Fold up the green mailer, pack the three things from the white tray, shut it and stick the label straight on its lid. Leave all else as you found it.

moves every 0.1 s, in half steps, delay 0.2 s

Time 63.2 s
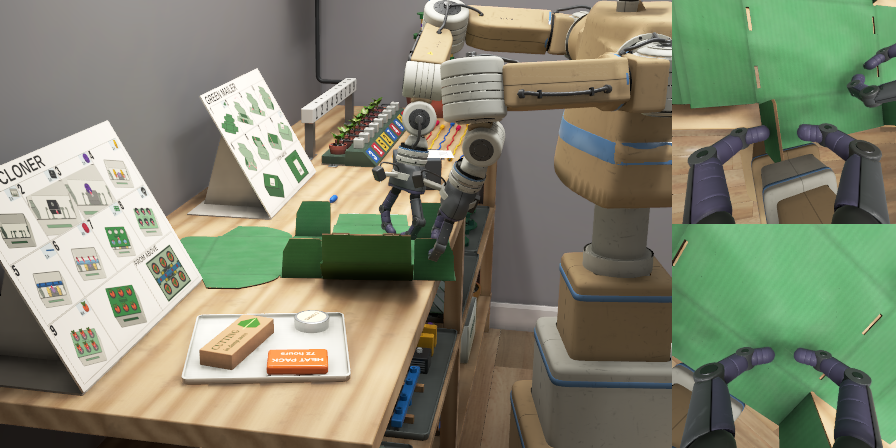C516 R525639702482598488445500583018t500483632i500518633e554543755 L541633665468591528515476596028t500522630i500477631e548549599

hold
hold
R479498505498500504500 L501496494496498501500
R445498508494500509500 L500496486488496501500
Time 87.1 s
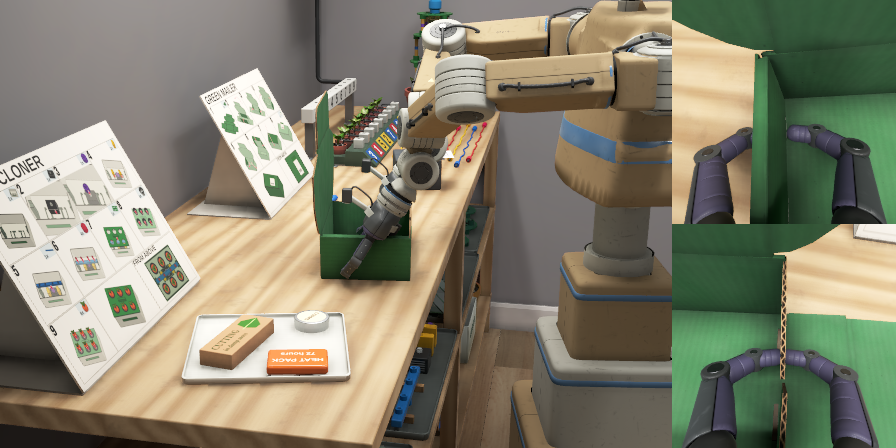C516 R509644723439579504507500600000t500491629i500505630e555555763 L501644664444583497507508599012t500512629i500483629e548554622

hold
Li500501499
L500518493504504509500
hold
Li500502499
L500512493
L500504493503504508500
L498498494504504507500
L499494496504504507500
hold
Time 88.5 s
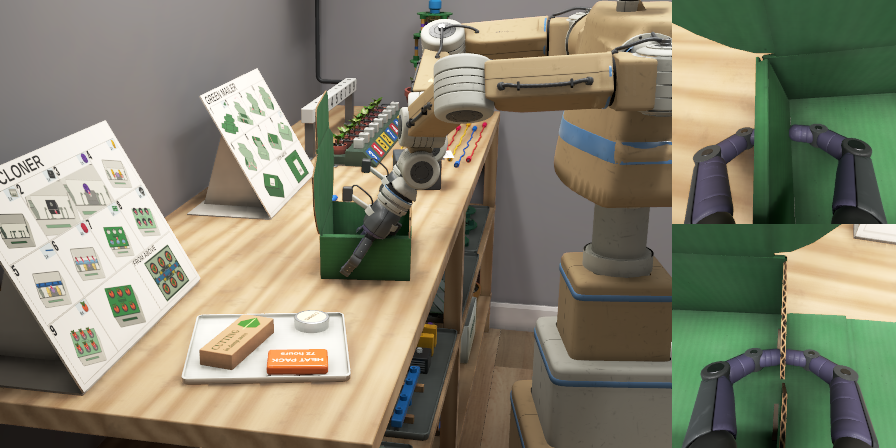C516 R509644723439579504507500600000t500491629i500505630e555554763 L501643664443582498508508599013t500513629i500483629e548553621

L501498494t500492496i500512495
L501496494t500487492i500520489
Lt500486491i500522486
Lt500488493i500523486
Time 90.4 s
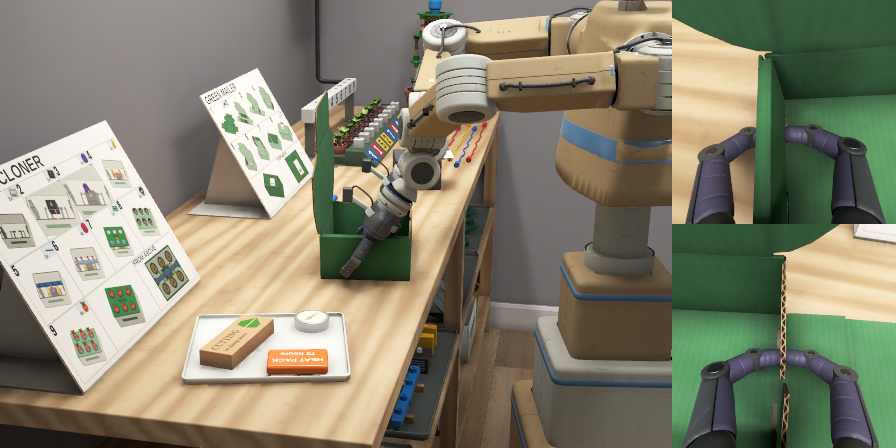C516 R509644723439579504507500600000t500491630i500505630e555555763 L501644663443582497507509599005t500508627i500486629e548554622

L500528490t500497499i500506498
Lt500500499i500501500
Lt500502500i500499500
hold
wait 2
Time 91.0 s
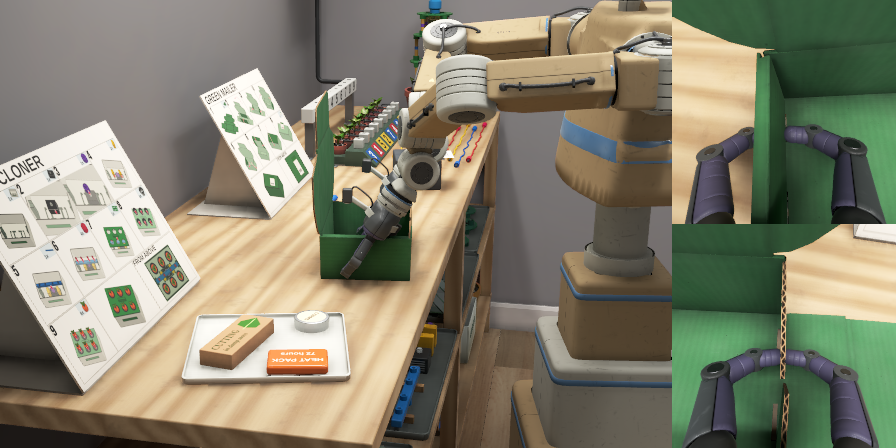C516 R509644723439579504507500600000t500491629i500505630e555555763 L501644663444583496507509599007t500508627i500485629e548554622

hold
L498512489t500500501i500502500
L498504489t500498500i500506498
L497500488t500496498i500509496
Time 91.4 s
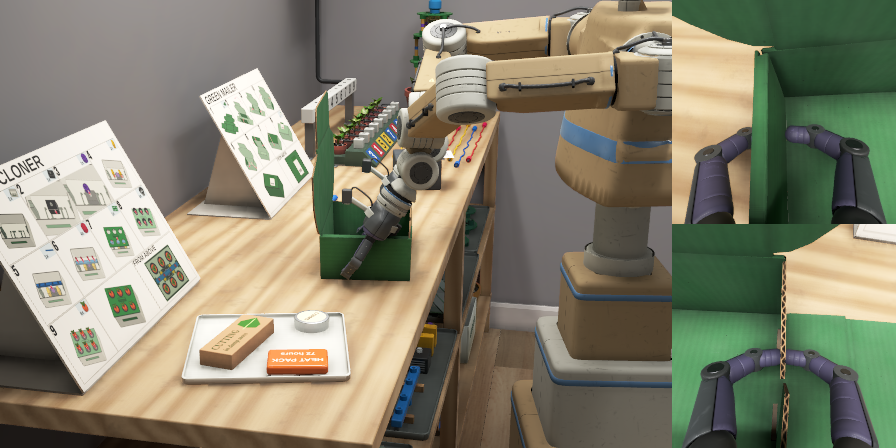C516 R509644723439579504507500600000t500491629i500505630e555555763 L501644663445583496507509599009t500510628i500484629e548554622

L498496487t500496498
Lt500497499i500507497
Lt500498500i500505498
Lt500499501i500504499
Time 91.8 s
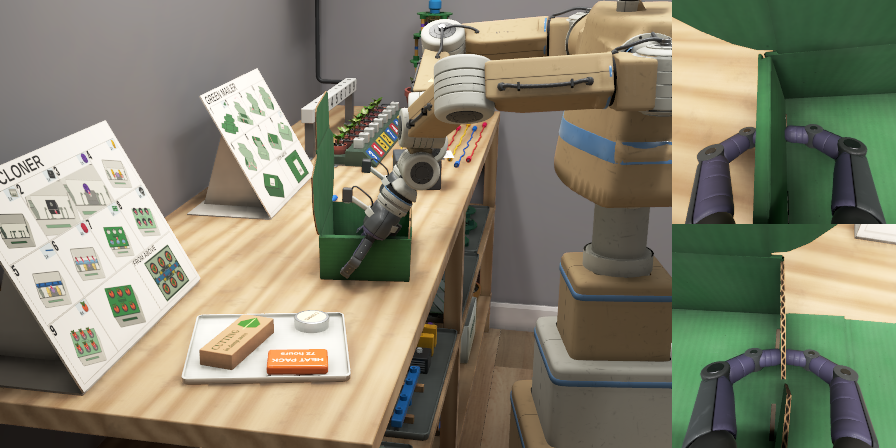C516 R509644722439579504507500600000t500491630i500505630e555554763 L501643662443582497507509599006t500508628i500486629e548554621

Lt500500501i500503499
Lt500501500i500502499
L500498493t500500499i500501499
L497496492507506503500t500501499i500499499
L498492494509506503500t500502500i500498500
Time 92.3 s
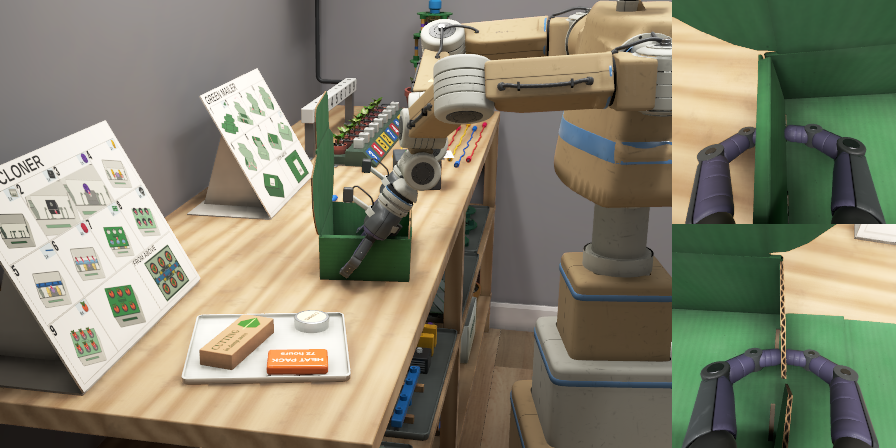C516 R509644723439579504507500600000t500491630i500505630e555554763 L501643662442582497507509599007t500508629i500485630e548553621

L499490496512504504500
L501492497511502502500i500499500
L501496497508502502500t500499499
Li500502500
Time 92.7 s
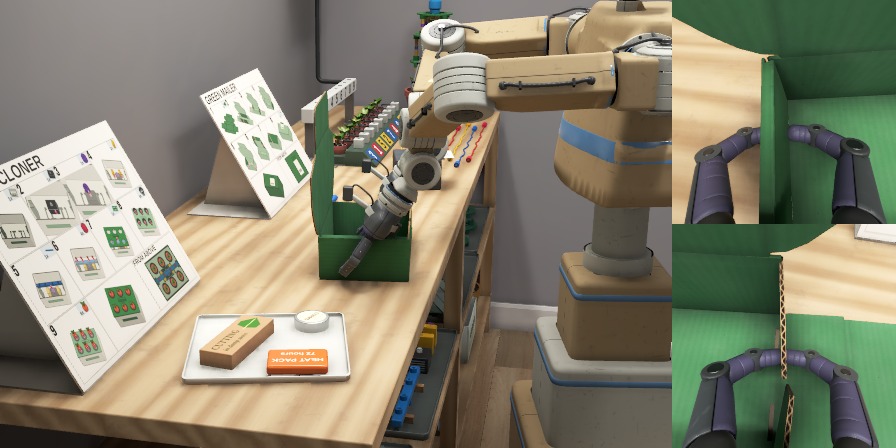C516 R509644722439579504507500600000t500491630i500505630e555554763 L500642662442581501509505600012t500512629i500483630e547553617

Lt500498498
hold
Li500502499
Lt500497498i500502499
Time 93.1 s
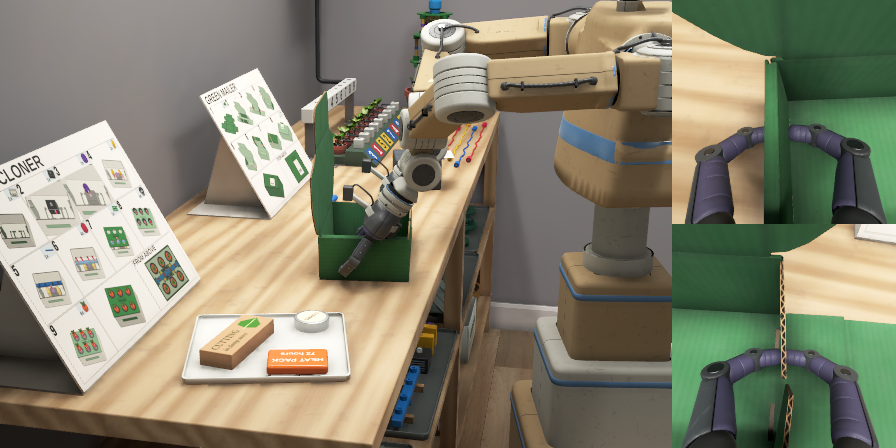C516 R509644722439579504507500600000t500491630i500505630e555554763 L500642662442581504509501600012t500512629i500484631e547552615

L502500496503500501500i500503499
L502502496506500501500t500499499i500505498
Lt500494497i500514493
L502502496t500488493i500522486
L501502497t500486491i500523484
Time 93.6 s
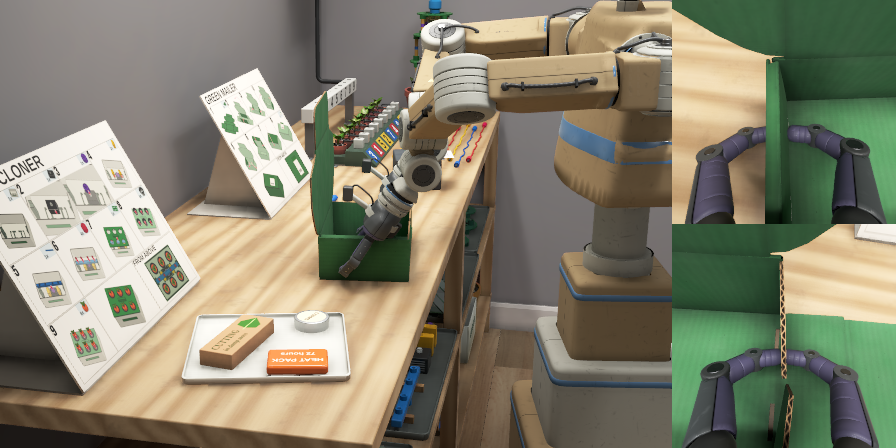C516 R509644722439579504507500600000t500491630i500505630e555554763 L500642662442581505508500600010t500511628i500484630e547553615

L502502499t500487492i500524484
hold
hold
Li500524483
hold
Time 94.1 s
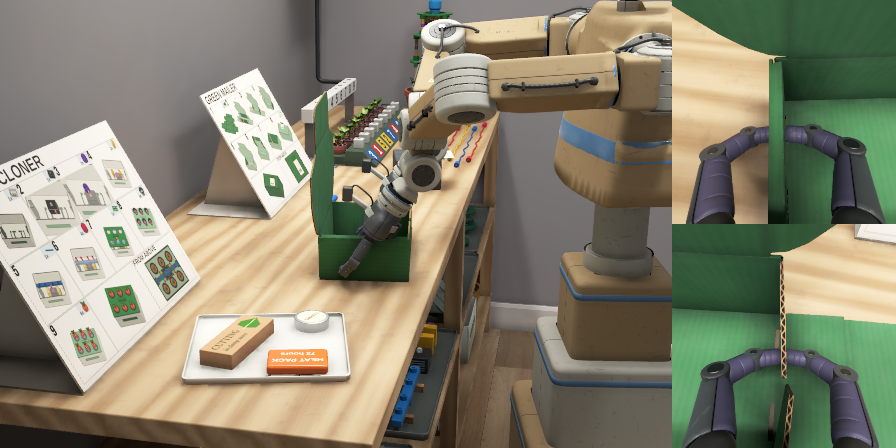C516 R509644722439579504507500600000t500491630i500505630e555554763 L500642662442581505508500600004t500507628i500487630e547553615

hold
L502510499
L501516497
L501522497
L501526497t500491494i500519489
L502528496t500497498i500507497
L502528496t500501500i500500501
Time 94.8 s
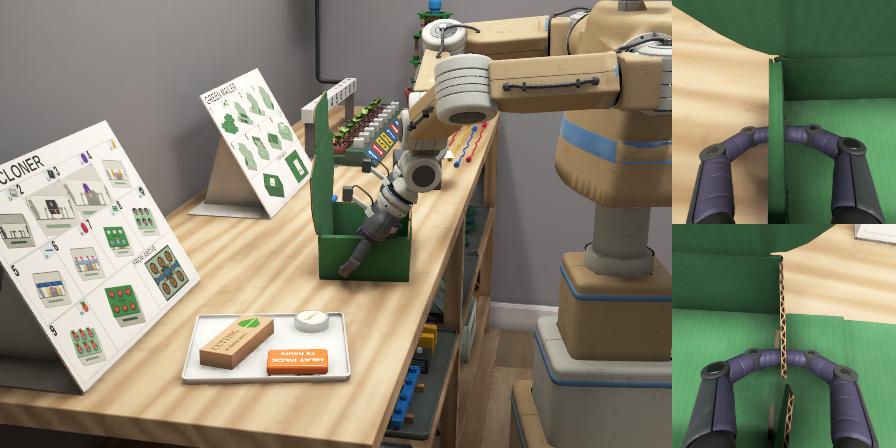C516 R509644722439579504507500600000t500491630i500505630e555555763 L500642662442581505508500600005t500507628i500486629e547553615

L502528496t500503500i500498500
L502528496
L499528496
hold
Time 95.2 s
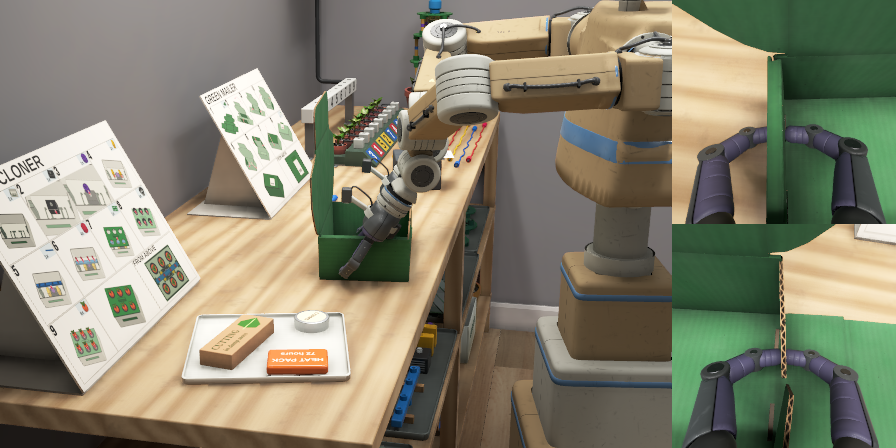C516 R509644722439579504507500600000t500491630i500505630e555555763 L500643662444582505508500600008t500509627i500485630e547553615

Li500501500
hold
Lt500498503i500499501
L498518494
L498512494t500498502
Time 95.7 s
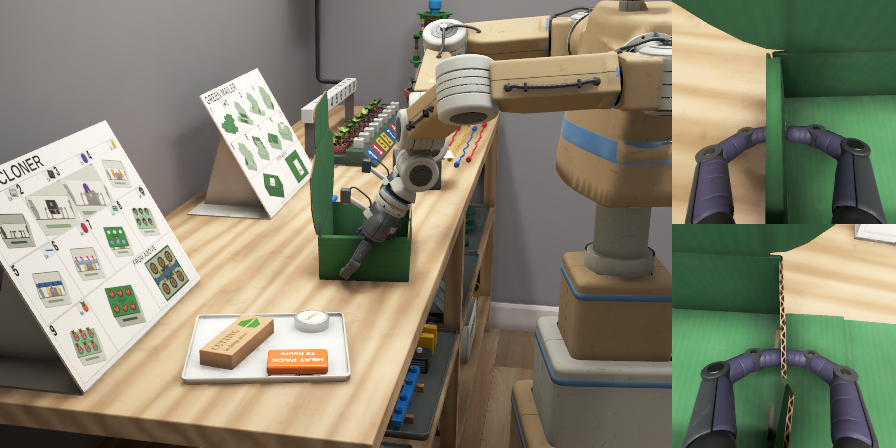C516 R509644723439579504507500600000t500491630i500505630e555555763 L501643662445584505508500600010t500510628i500484630e547553615

L497510495t500501499i500502499
L498508497t500498497i500508496
L499508496t500494496i500512494
Lt500493495i500513493
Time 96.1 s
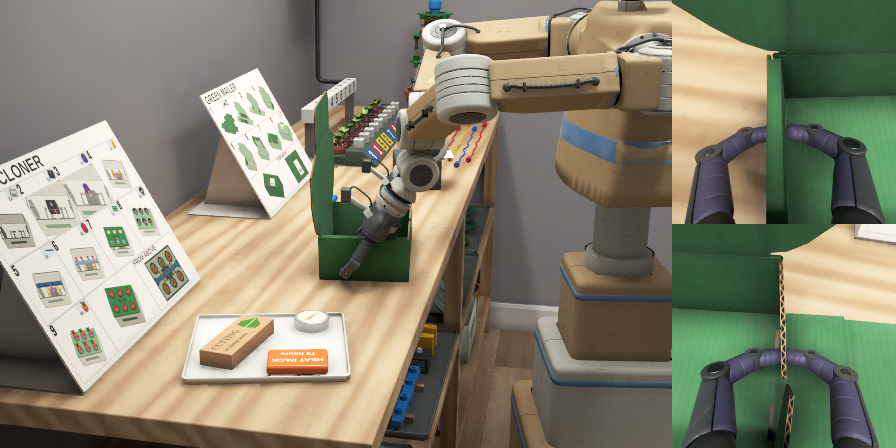C516 R509644722439579504507500600000t500491630i500505630e555555763 L501643662444583505508500600009t500510630i500484630e547553614

L499510496t500493496
L501512497i500512493
L501516497
L501520497
L499526496i500513494
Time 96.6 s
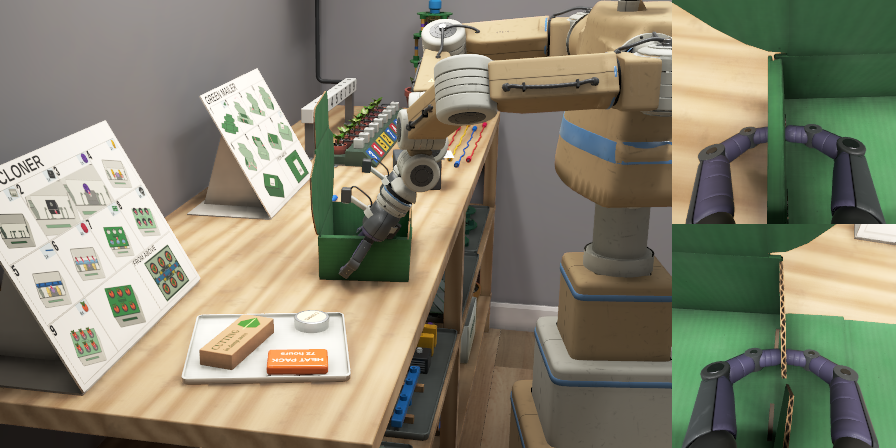C516 R509644722439579504507500600000t500491630i500505630e555555763 L500643662444583505508500600005t500507628i500486629e547553615

L499528496
L499528496
hold
hold
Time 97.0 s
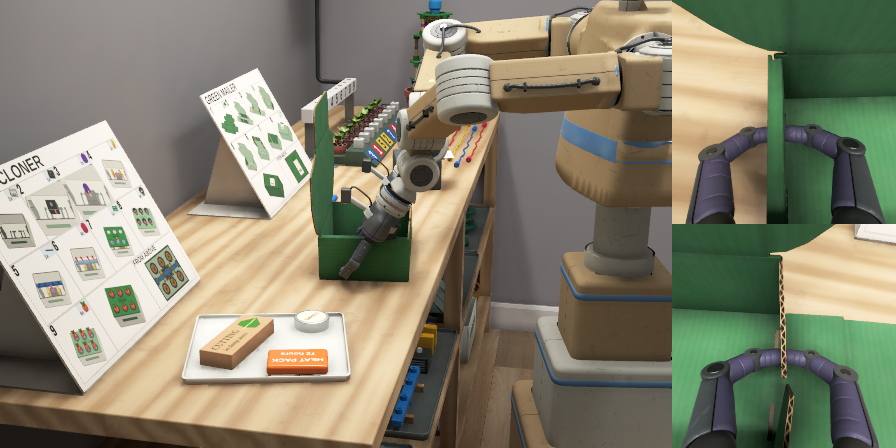C516 R509644723439579504507500600000t500491630i500505630e555555763 L500643662444583504508500600005t500507628i500486629e547553615

L501528497t500495497i500510495
Lt500497498i500508496
L501530497t500497499i500507497
Lt500498499i500506498
L501532497i500505498
Lt500499500
Li500504499
hold
hold
Lt500499500i500502500
Lt500500499i500501500
L498532497t500501500i500499500
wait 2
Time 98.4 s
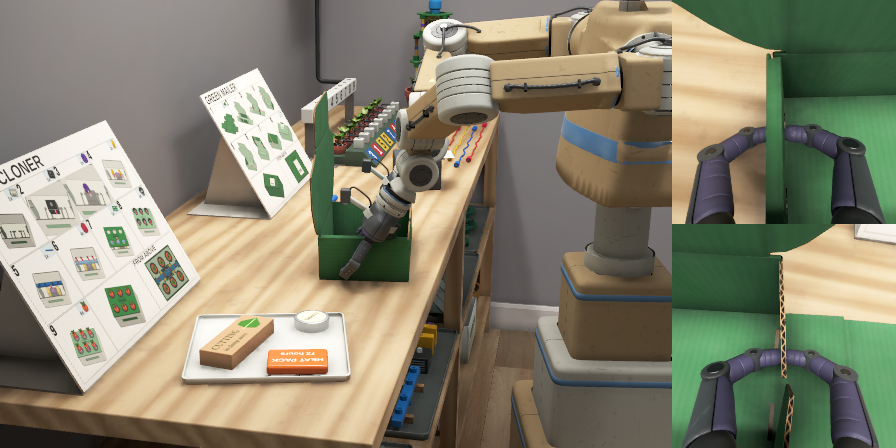C516 R509644723439579504507500600000t500491630i500505630e555555763 L501643662445584505508500600006t500508629i500485630e547553615

hold
R502502503
R502500503
R502498503 Li500501499
R504498502 Lt500503500i500498499
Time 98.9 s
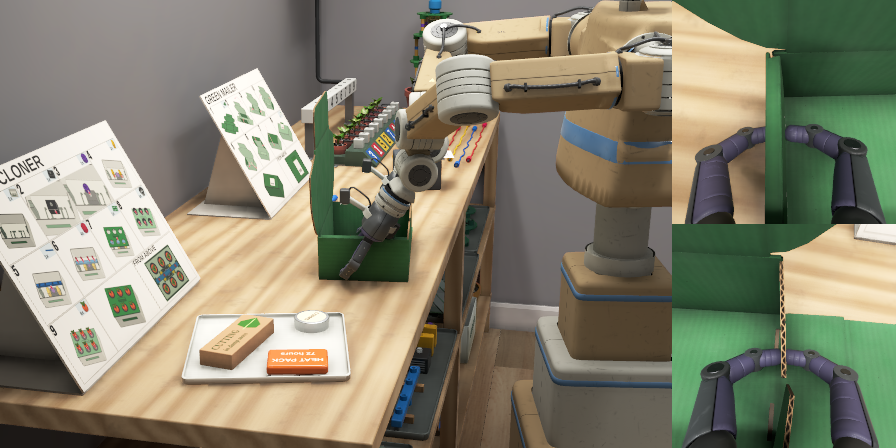C516 R509644723439579504507500600000t500491630i500505631e555555763 L501643662446584505508499600009t500509629i500484630e547553615

Lt500504500
hold
Lt500505501i500501501
R501498502
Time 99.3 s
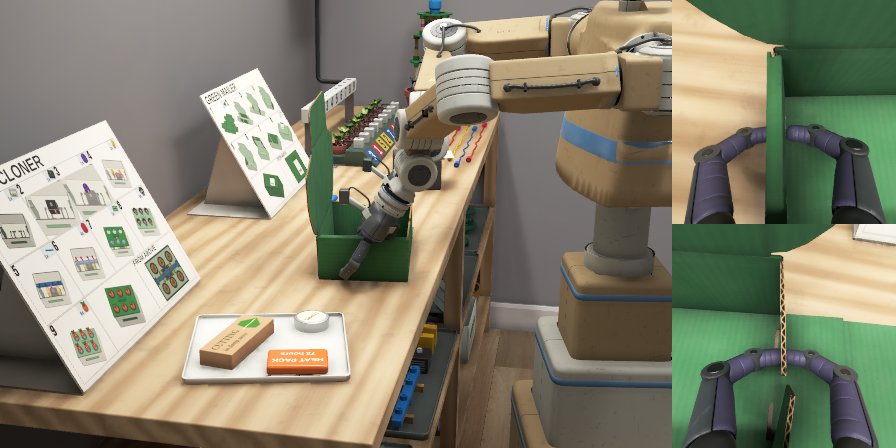C516 R509643723439579504507500600000t500491630i500505630e555554763 L500643663446584505508499600012t500511629i500483629e547553615

hold
Lt500502501
Lt500501500
Lt500501500
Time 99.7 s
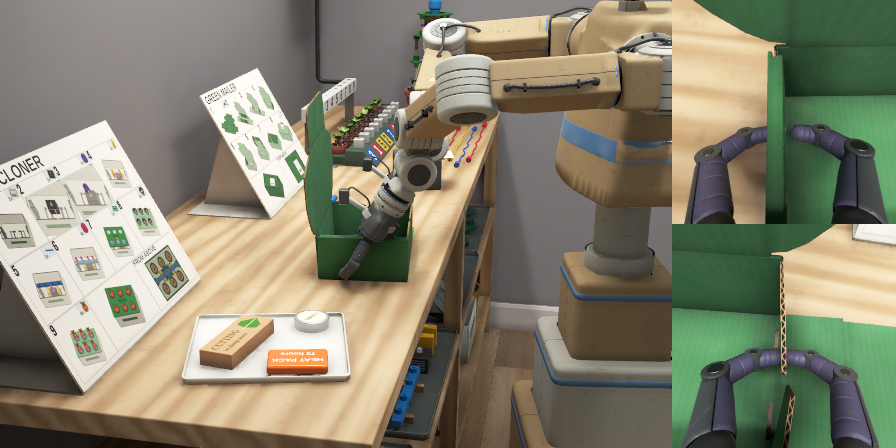C516 R509643723439579504507500600000t500491630i500505630e555554764 L500643663446584505508499600016t500516630i500483630e547553615

Lt500495500i500504500
hold
L500530493i500505500
L500530493500502514500t500497500i500499500
Lt500497500
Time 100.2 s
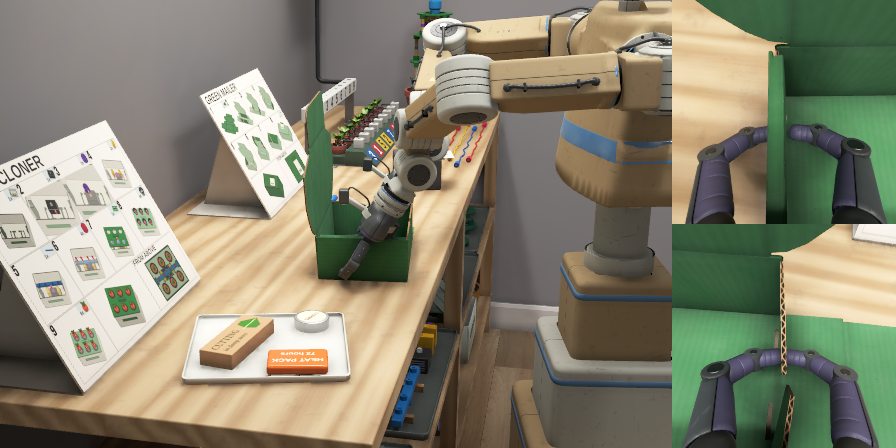C516 R509643723439579504507500600000t500491630i500505630e555554764 L500643662446584505508499600011t500512630i500485631e547553615

L501532494t500497500
Lt500496500
L500530493
L502532492t500500499i500503499
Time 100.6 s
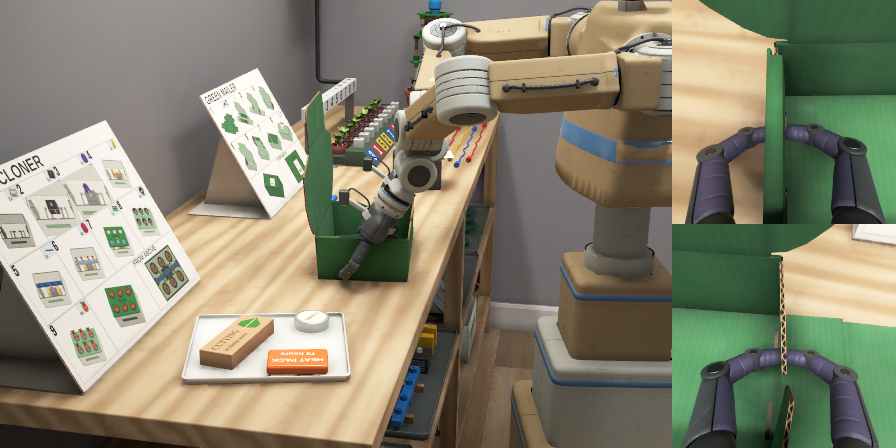C516 R509643723439579504507500600000t500491630i500505630e555554764 L500644662446584504508500600008t500509630i500484631e547554615

L500534490t500499498i500506498
L500536490t500498497i500506497
Li500506497
R501498497500500500500 L501498497500500500500t500497498
hold
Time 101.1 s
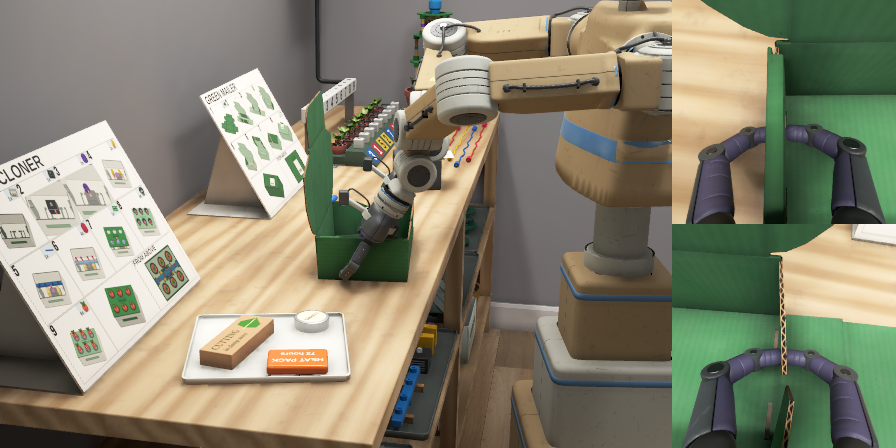C516 R509643723439579504507500600000t500491630i500505630e555554764 L500644662446584504508501600006t500509630i500486630e547554615

hold
hold
hold
L504494499503506512500t500498499i500502499
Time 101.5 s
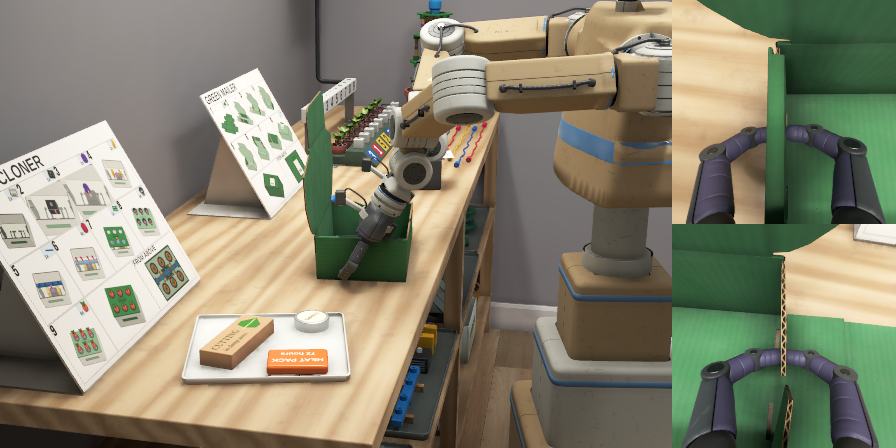C516 R509643723439579504507500600000t500491630i500505630e555554764 L500644662449586503508501600006t500509629i500487630e547553616

L506490498504510517500t500500499i500501500
L505488497505508514500t500502500i500498500
L503490498502504511500t500504500i500497499
L502492499
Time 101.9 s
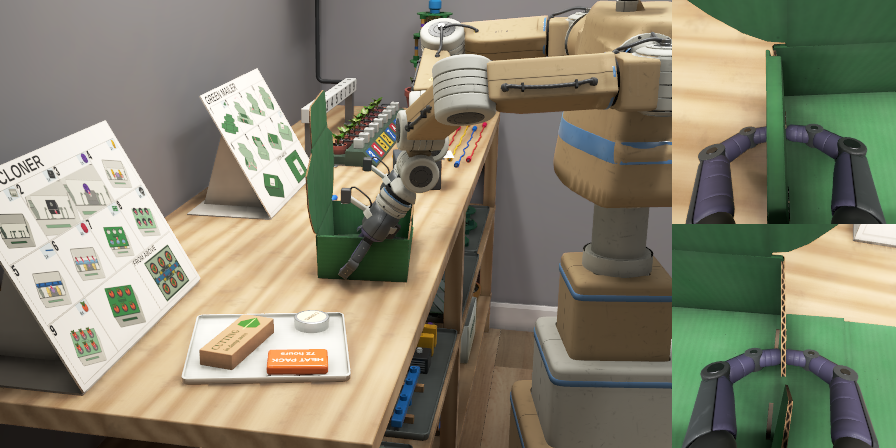C516 R509643723439579504507500600000t500491630i500505630e555554764 L500643662444582506512500599007t500509630i500486631e547553614

L503494501502500503500i500500499
Li500501500
hold
Rt500511493i500480484 Lt500495500i500503501
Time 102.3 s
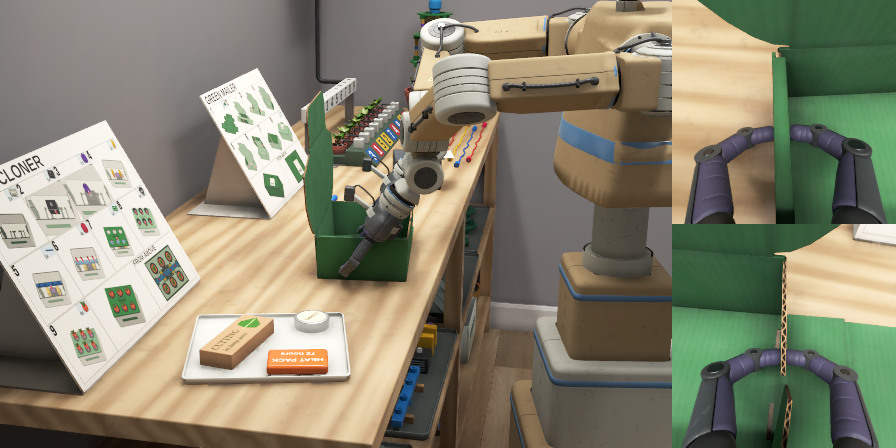C516 R509643723439579504507500600000t500491630i500505630e555554764 L500642662441580508512499599013t500513630i500484629e547552612

R503500501t500504498i500492496 L504500499i500504501
R506500501t500499500i500501500 L504502499t500501500i500504501
Rt500497500i500503500 Li500505501
R504498499t500495500i500505500 Lt500495496i500508495
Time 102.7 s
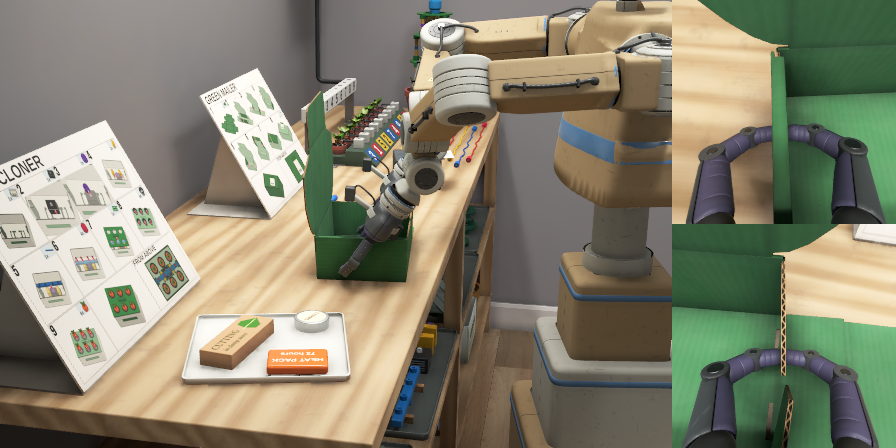C516 R509643723439579504507500600000t500491630i500505631e555554764 L501642662441580508512499599007t500510630i500487630e547552612

R503494501t500489500i500513500 L502500499t500487492i500517488
R502486499t500494500i500508500 L503504501499500503500t500483489i500523482
R502460496499502491500t500493500i500511500 L503508501i500522484
R505430494498504482500t500497500i500506500 L503514501t500484490i500523484
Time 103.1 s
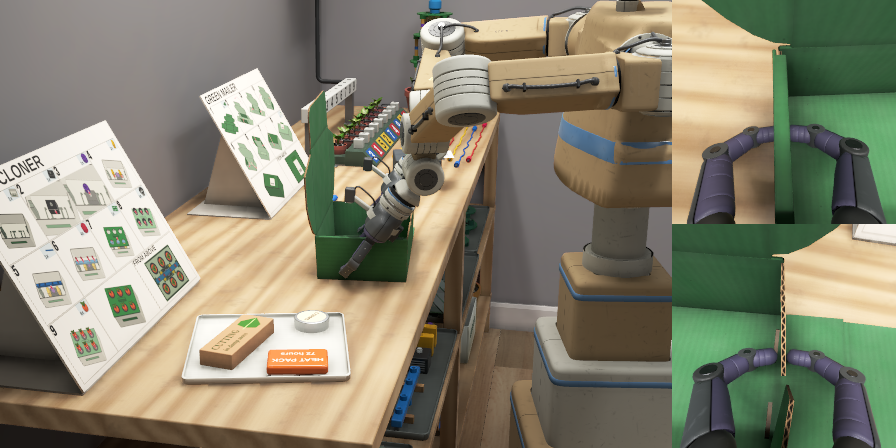C516 R510643723439579504507500600014t500482630i500513631e555554764 L501642662441580508512499599005t500510629i500489630e547553612

R507406500496506473500t500498500 L503516498501500502500
R511398512494506466500 L503516498
R522432553487502463500
R531478592482498466500
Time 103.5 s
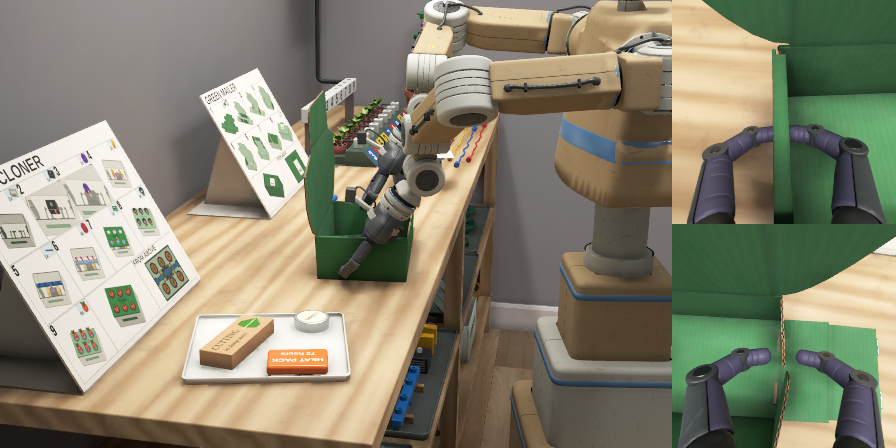C516 R511627723452588504510501599026t500478630i500521631e555544765 L501642662440580508512499599004t500510629i500489629e547553612

R533508608481494472500 L503516501499500503500
R533528608483494475500
R529554592489498481500 L503516498
R523576574495500486500
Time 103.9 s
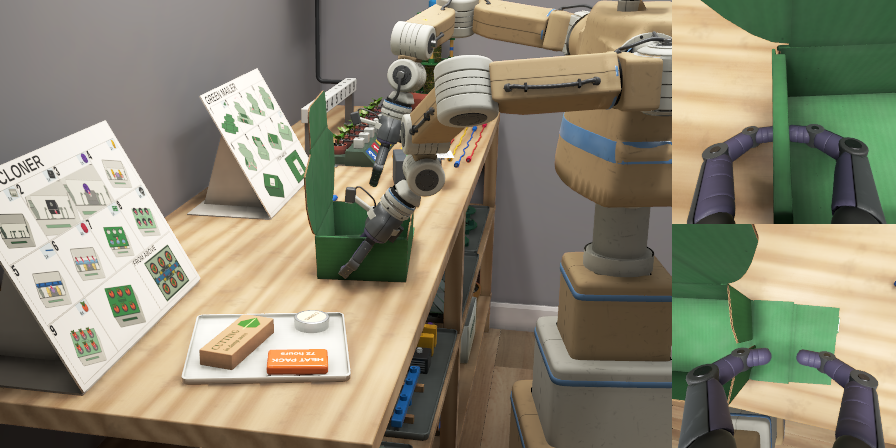C516 R518624743474596492509511599026t500478630i500521631e564539787 L501643662440580507512500599004t500509629i500489629e547553612

R517570556499500491500 L503516498
R513550540500500493500
R507524517
hold
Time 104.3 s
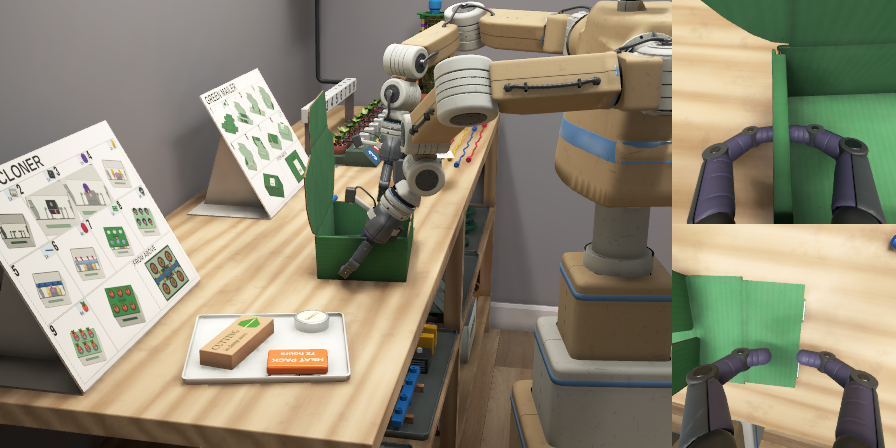C516 R522639758483598488510514598026t500479630i500521631e571547798 L501643662440580508512500599004t500509629i500489629e547553612

R502498499
hold
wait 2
R499496496
R497496495
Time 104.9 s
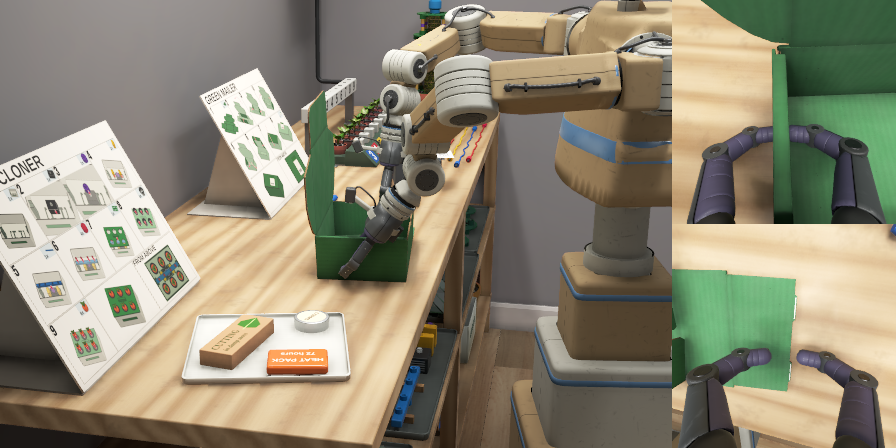C516 R523641759484598488510514598026t500479630i500521631e571549799 L501643662440580508512500599004t500509629i500489629e547553612

hold
R501496497
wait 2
R504510499
R509520499500502500500
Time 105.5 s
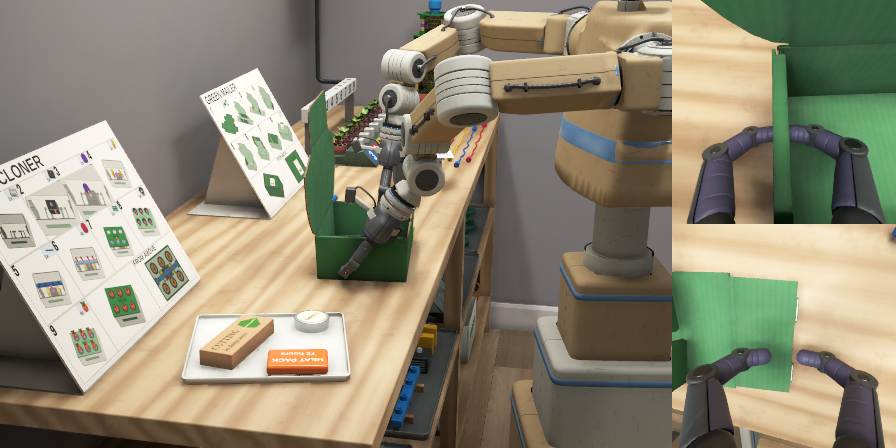C516 R522640759484598488510514598026t500479630i500521631e571549799 L501643662440580508512500599004t500509629i500489629e547553612

R506520498
R502516496
R500510493
R499504488
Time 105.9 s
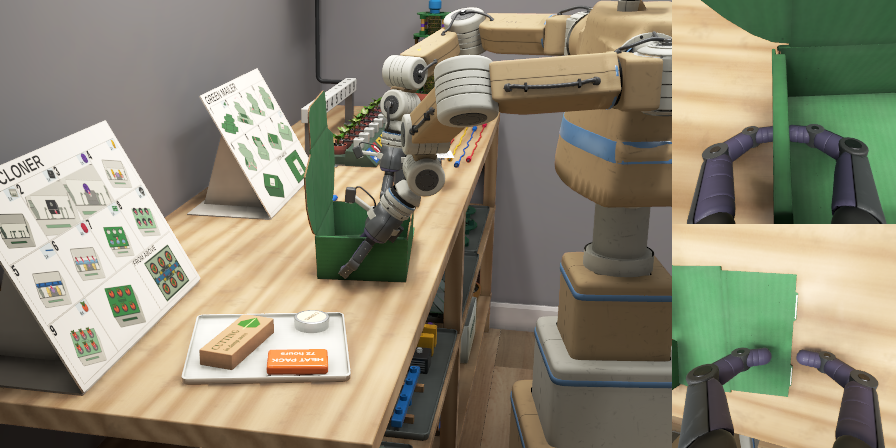C516 R523644759484598488511514598026t500479630i500521631e571551799 L501643662440580508512500599004t500509629i500489629e547553612

R499500484
R500500483
R501500487
R502498492
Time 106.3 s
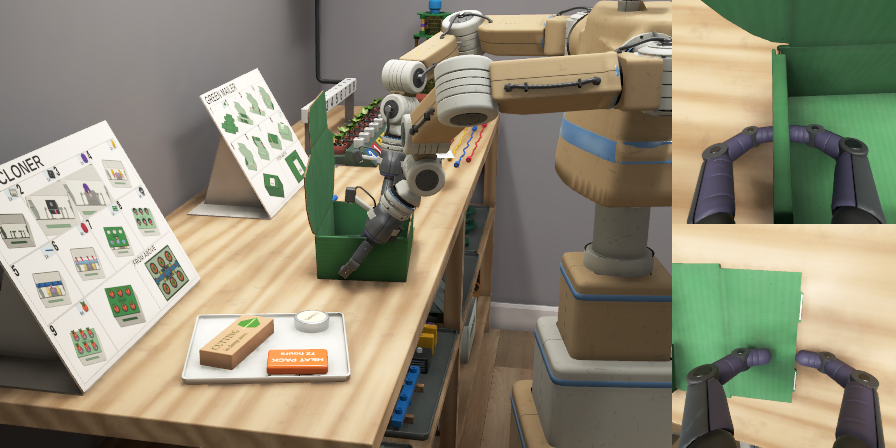C516 R523646757484598488511514598026t500479630i500521630e570552797 L501643662440580508512500599004t500509629i500489629e547553612

R502494492
R502490492i500498501
R502482492500500500500i500497500
R500476490504500499500i500495499
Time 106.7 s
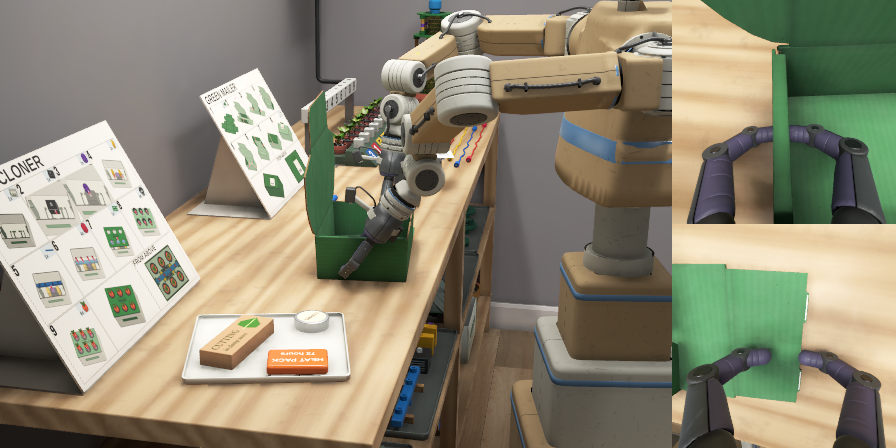C516 R523645756484598488511514598028t500479630i500524631e569552796 L501643662440580508512500599004t500509629i500489629e547553612

R498472487509502499500i500494498e483478478
R498470482512502499500i500493498e477476470
R497468478514502500500i500491497e475476464
R495468472516502499500i500490496
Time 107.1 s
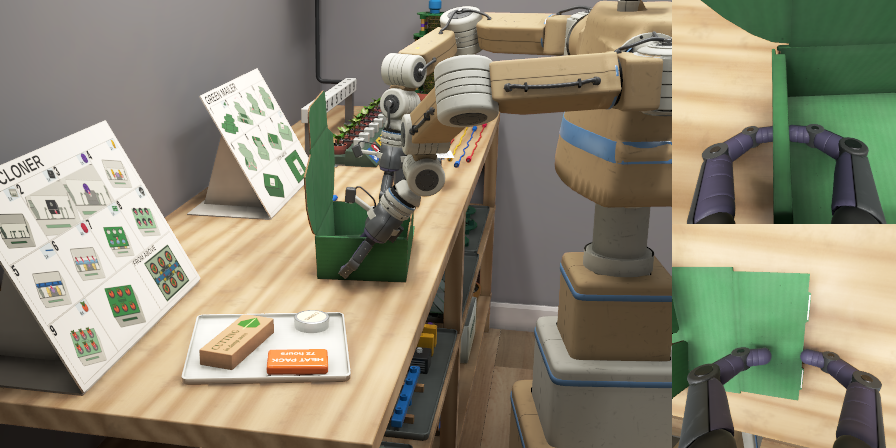C516 R523642755485598492512510599031t500478630i500526633e568549795 L501643662440580507512500599004t500509629i500489629e547553612

R496472469515502497500i500488495
R496474466513502498500i500486494
R497478468i500484494
R499482474i500482493
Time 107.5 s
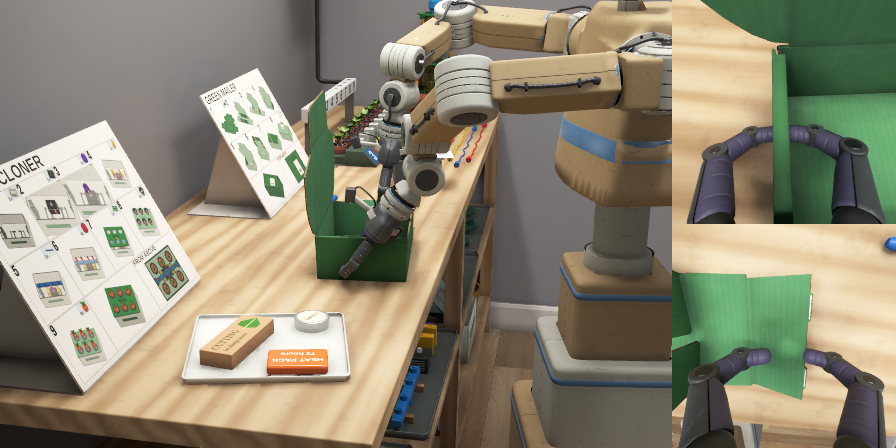C516 R522636752486599504514498599034t500478630i500529633e563544786 L501643662440580507512500599004t500509629i500489629e547553612

R501486494488498501500i500480492
R506492515479496502500i500480492
R509510538472496505500i500484494
R509528549466496506500i500497500
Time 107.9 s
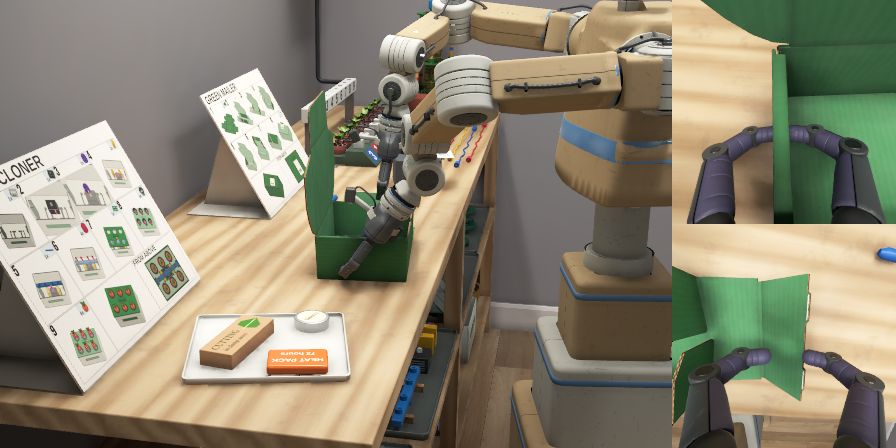C516 R522631750486599504514497599029t500478630i500524630e562542784 L501643662440580508512500599004t500510629i500489629e547553612

R509546538463494513500i500508504
R507554517466494518500i500510505
R503532505480496513500i500508504
hold
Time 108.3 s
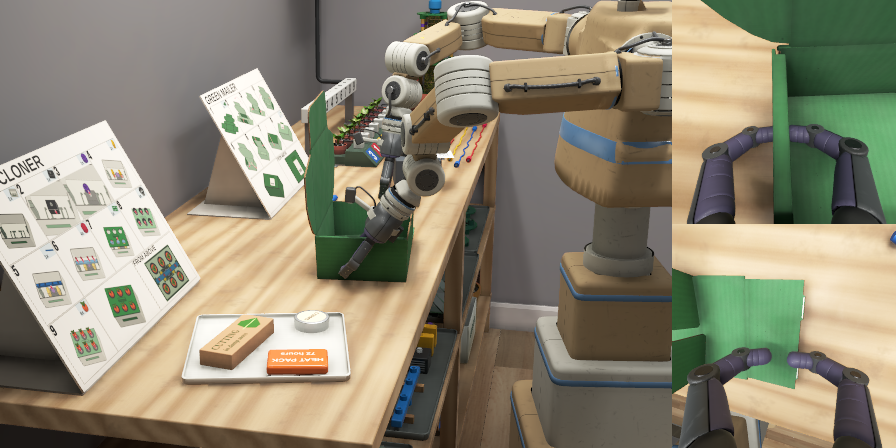C516 R523638758481596480509522597017t500479630i500513627e575549803 L501643662440580507512500599004t500509629i500489629e547553612

hold
Ri500501500
hold
hold
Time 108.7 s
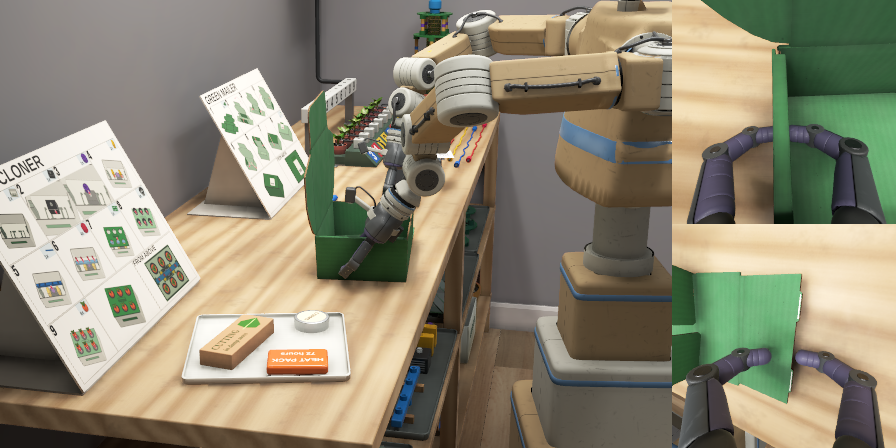C516 R523642758476593472506531595025t500478630i500520631e579553807 L501643662440580508512500599004t500509629i500489629e547553612

R502508496
R502516492
R501512487
R499502484
R498496479
